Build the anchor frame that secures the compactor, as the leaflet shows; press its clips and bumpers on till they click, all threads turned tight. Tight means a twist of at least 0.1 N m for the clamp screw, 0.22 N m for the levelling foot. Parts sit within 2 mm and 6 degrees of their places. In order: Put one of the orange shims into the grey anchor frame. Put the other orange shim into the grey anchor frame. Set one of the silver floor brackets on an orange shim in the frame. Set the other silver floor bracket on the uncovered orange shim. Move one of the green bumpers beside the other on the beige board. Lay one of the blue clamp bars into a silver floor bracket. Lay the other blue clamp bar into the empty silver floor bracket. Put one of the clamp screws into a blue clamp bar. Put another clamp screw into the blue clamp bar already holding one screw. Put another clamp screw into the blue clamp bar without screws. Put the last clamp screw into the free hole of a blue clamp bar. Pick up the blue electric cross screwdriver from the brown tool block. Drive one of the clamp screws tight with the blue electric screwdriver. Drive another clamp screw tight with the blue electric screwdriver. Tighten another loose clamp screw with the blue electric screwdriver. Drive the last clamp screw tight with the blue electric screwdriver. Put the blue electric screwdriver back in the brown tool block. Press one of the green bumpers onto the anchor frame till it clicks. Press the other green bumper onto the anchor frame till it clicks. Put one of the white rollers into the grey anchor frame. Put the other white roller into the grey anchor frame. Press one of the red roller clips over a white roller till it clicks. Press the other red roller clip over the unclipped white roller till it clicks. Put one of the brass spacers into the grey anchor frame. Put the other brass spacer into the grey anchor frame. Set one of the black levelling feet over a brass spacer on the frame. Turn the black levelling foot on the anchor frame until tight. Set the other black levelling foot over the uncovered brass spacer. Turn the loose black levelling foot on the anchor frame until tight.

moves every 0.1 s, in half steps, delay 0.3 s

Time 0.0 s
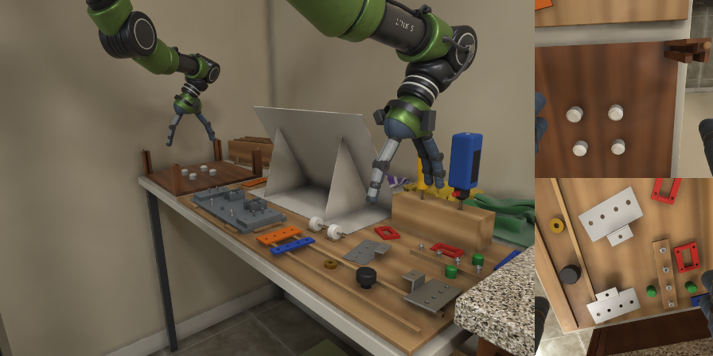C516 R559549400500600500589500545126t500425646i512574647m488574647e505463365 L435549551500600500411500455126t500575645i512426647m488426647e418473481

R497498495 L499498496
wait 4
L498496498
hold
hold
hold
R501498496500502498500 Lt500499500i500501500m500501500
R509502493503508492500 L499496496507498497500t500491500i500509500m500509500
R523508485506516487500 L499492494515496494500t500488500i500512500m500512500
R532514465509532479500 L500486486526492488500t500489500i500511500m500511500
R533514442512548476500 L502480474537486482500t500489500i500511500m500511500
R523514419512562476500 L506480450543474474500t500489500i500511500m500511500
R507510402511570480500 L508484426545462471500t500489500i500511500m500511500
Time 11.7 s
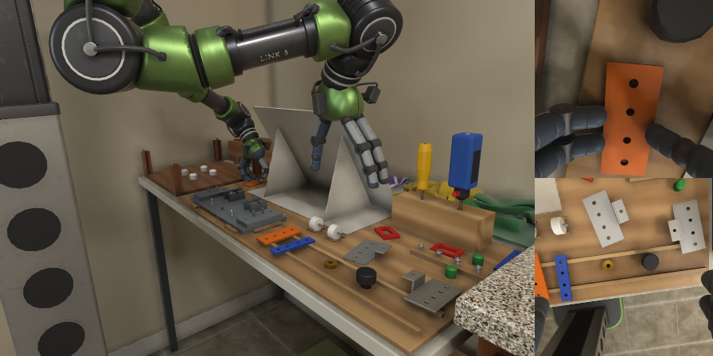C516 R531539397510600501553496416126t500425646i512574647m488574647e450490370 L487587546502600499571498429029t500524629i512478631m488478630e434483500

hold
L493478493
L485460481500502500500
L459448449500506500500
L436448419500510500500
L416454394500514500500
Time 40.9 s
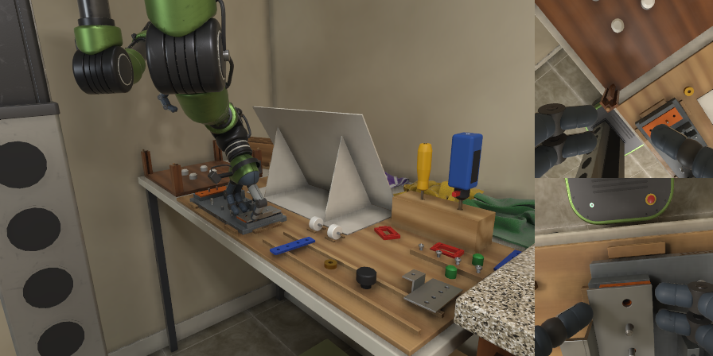C516 R485581451502600499443501582047t500467629i512532631m488531631e473492387 L433525541500600500599500488040t500529629i512472631m488472631e410493460

R567456436528564500500
R586474418526580500500
R593488413520588501500
R595496414514590502500
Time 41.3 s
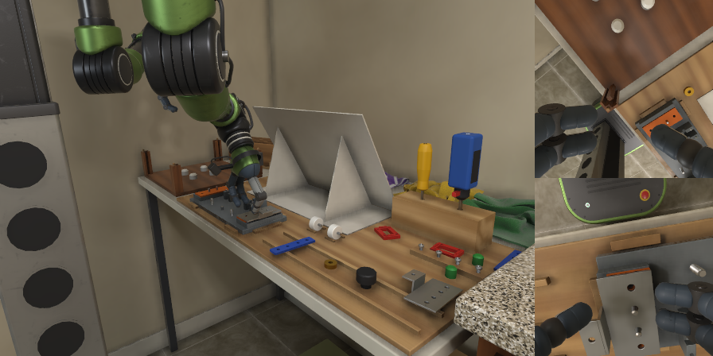C516 R489574449502600507456495590047t500467629i512532631m488531631e473493376 L433525541500600500599500488040t500529629i512472631m488472631e410493460

R592498417510592502500
R589500421508592503500
R587500423506592503500
R585500422504592503500
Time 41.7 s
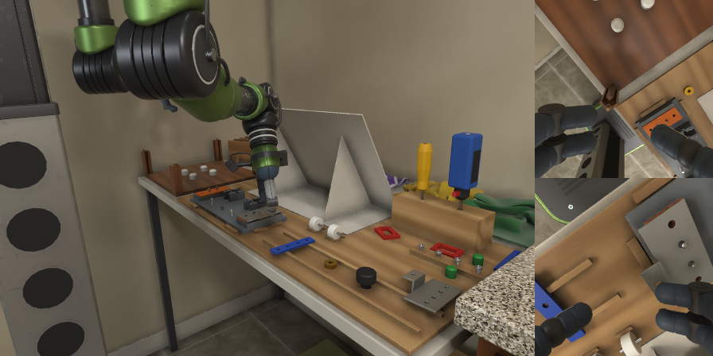C516 R504572436506599516501484599047t500467629i512532631m488531631e470493366 L433524541500600500599500488040t500529629i512472631m488472631e410493460

R585498424504592503500
R585498426504592503500
R585500426504592503500
R583500426504592503500
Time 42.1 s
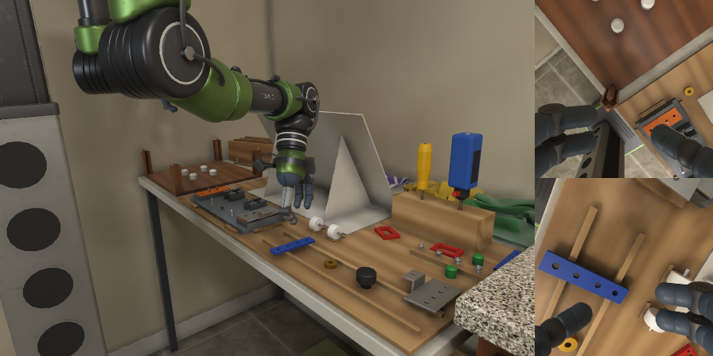C516 R518572424512598515549481585047t500467629i512532631m488531631e467493366 L433525541500600500599500488040t500529629i512472631m488472631e410493460

R583500426503592505500
R585498426503592505500
R585498426503592505500
R587500425501592504500
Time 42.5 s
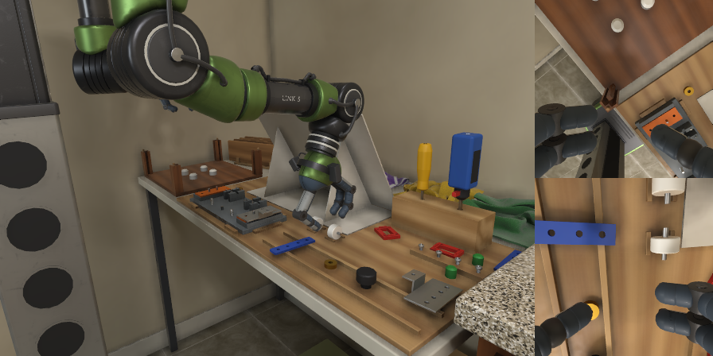C516 R531572413516598510584481551047t500467629i512532631m488531631e468493370 L433525541500600500599500488040t500529629i512472631m488472631e410493460

R587500423501592506500
R591498421501590506500
R592498419502590511500
R596498418500590514500
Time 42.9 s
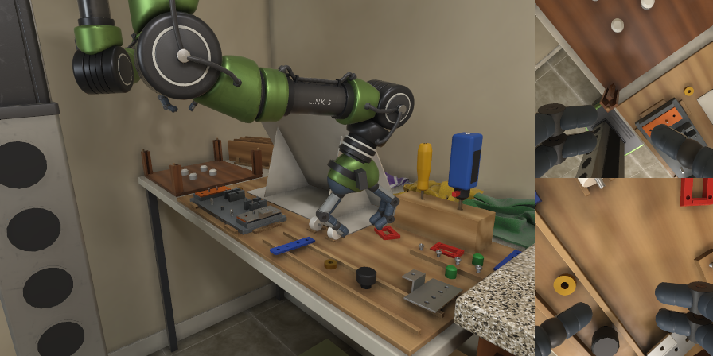C516 R545572401517599503599483504047t500467629i512532631m488531631e475493374 L433525541500600500599500488040t500529629i512472631m488472631e410493460

R594510420499586522500
R589526425497580532500
R568540442497568532500
R542548462498550524500
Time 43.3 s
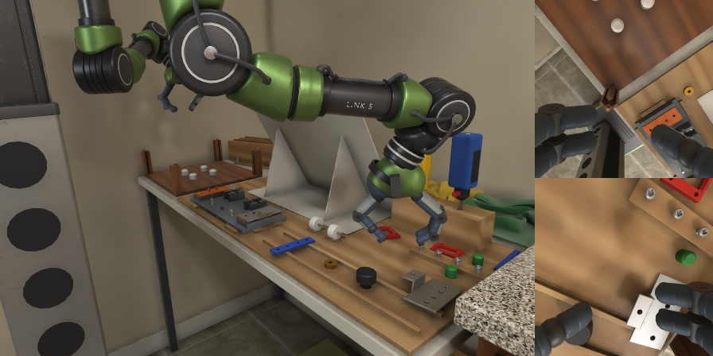C516 R560572389510599497589490456047t500467629i512532631m488531631e489492374 L433524541500600500599500488040t500529629i512472631m488472631e410493460

R515544482498530514500
hold
R496512499500506502500
hold
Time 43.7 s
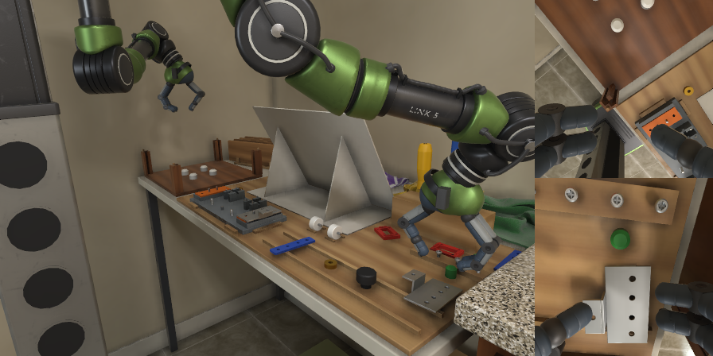C516 R570578380493600495569501427047t500467629i512532631m488531631e509486372 L433524541500600500599500488040t500529629i512472631m488472631e410493460

hold
hold
R496516497
R494532497
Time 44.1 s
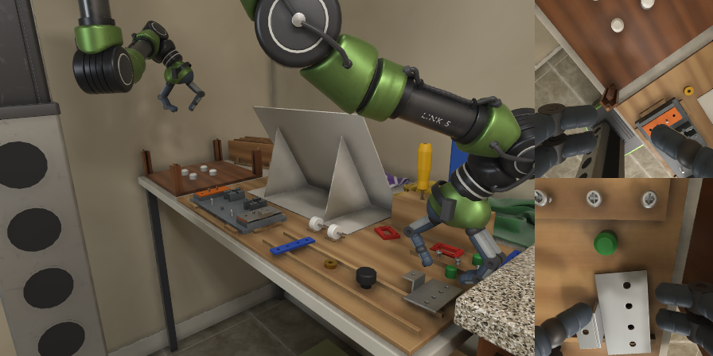C516 R570581380491599495565502424047t500467629i512532631m488531631e511485372 L433524541500600500599500488040t500529629i512472631m488472631e410493460

R494538497
R494532497
R496520497
hold
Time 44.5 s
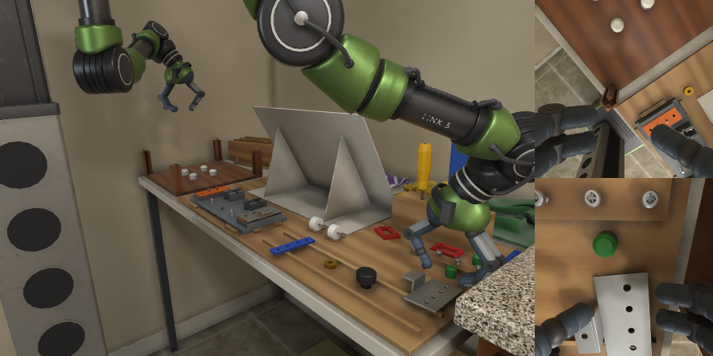C516 R570584380491599495565503424047t500467629i512532631m488531631e513484372 L433524541500600500599500488040t500529629i512472631m488472631e410493460

hold
hold
hold
hold
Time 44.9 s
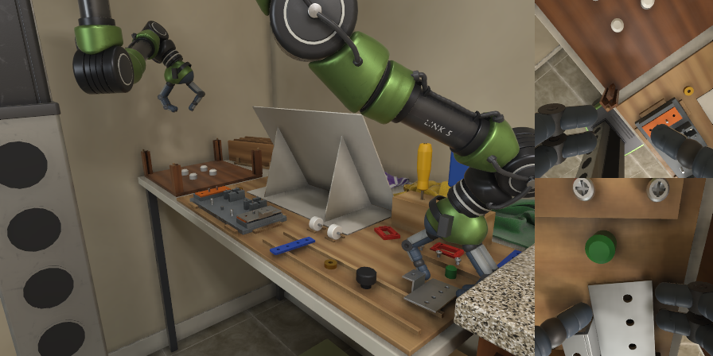C516 R569587379491599495566502424047t500467629i512532631m488531631e515483371 L433524541500600500599500488040t500529629i512472631m488472631e410493460

hold
R498498502
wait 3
Rt500504500i500496500m500496500
Rt500505500m500495500
Rt500505500i500495500m500495500
Rt500505500i500495500m500495500
Rt500505500i500495500m500500499
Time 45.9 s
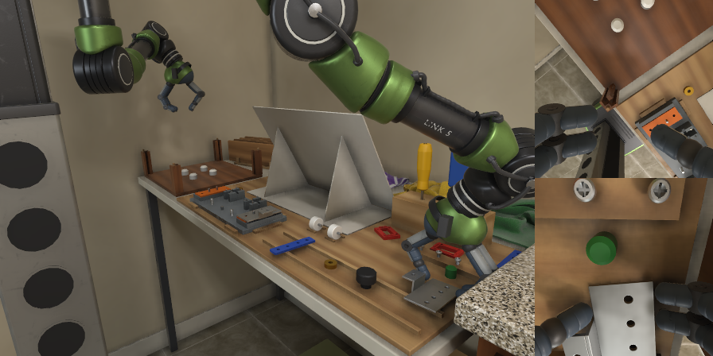C516 R569587380491599495566502424044t500469629i512530631m488530631e515483372 L433524541500600500599500488040t500529629i512472631m488472631e410493460

Rt500501500i500499500m500499500
Rt500505497i500496498m500496498
hold
Rt500506497i500495498m500495498
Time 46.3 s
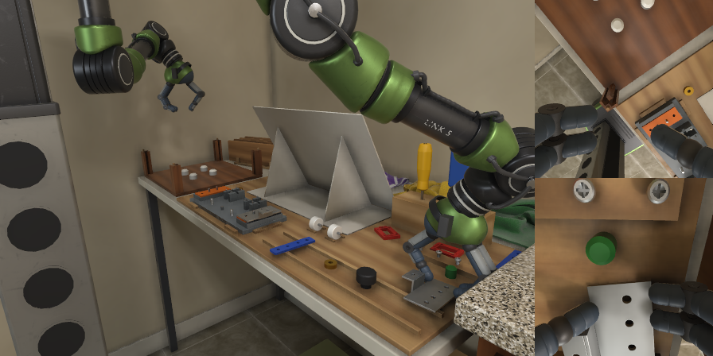C516 R569587380491599495566502425038t500472630i512527631m488527631e515483372 L433524541500600500599500488040t500529629i512472631m488472631e410493460

Rt500507497i500494498m500494498
Rt500508497
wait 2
R498498500t500510496i500492497m500493498
hold
R498496500t500511496m500492498
hold
Rt500512495i500491496m500491497
hold
Rt500513494i500490496m500490496
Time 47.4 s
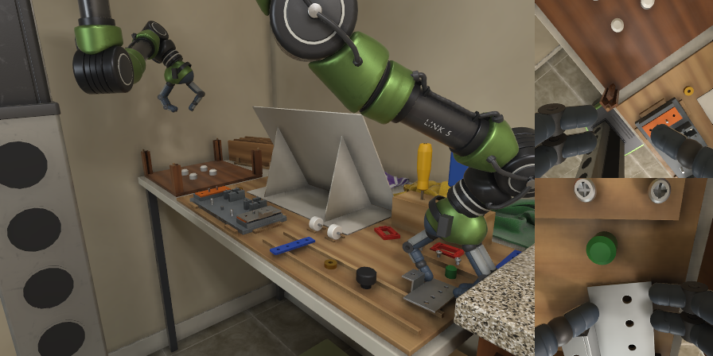C516 R569587380491599495566502425038t500473629i512527631m488527631e515483372 L433524541500600500599500488040t500529629i512472631m488472631e410493460

hold
Rt500514493i500489495m500489496
hold
R495488503
R490468513t500516492i500488495m500488495
R470452536
R443448568500500498500
R418450598500502498500
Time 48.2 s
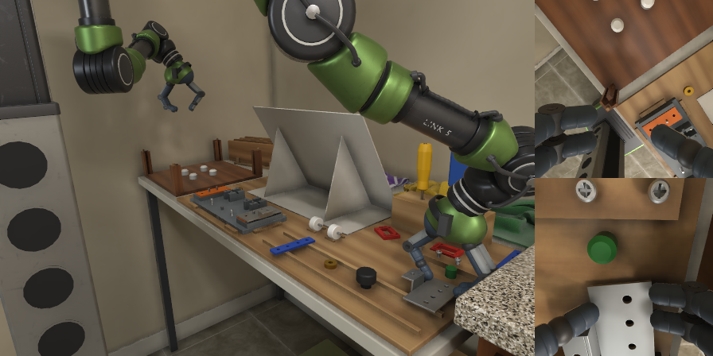C516 R569586380491599495566502424038t500473629i512527631m488527631e513484372 L433524541500600500599500488040t500529629i512472631m488472631e410493460

R403456616
R397460624500502498500
R397462624502502498500
R397464624502504498500
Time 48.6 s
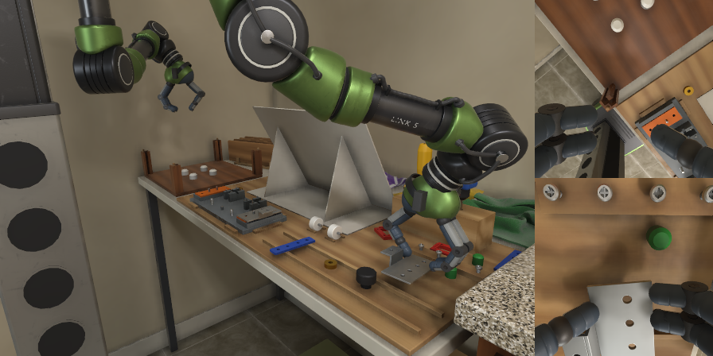C516 R559578393492600495565502424038t500473629i512527631m488527631e495490375 L433524541500600500599500488040t500529629i512472631m488472631e410493460

R397464624504504499500
R397466626504504499500
R397466626504504499500
R397466626
